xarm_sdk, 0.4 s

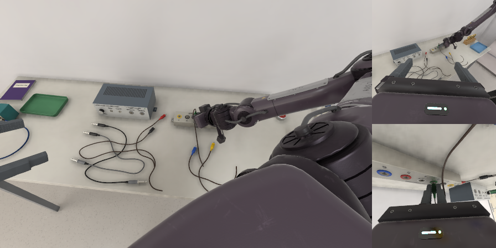R 474 -401 855, 72 -7 -69, 11 99 0, 12. L 467 74 1145, 14 -90 -41, -99 -15 1, 110. Camera 111 -47 1464, 47 -38 -80, -63 -78 0
right.set_servo_cartesian([474.0, -400.9, 855.4, 179.6, 46.2, 173.7])
right.set_gripper_position(92)
left.set_servo_cartesian([466.9, 74.5, 1145.3, 179.1, -65.7, -80.5])
left.set_gripper_position(850)

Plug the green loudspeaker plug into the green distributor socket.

right.set_servo_cartesian([472.1, -399.9, 850.7, 179.8, 45.4, 172.3])
right.set_gripper_position(51)
left.set_servo_cartesian([467.4, 74.4, 1145.1, 179.2, -65.7, -80.5])
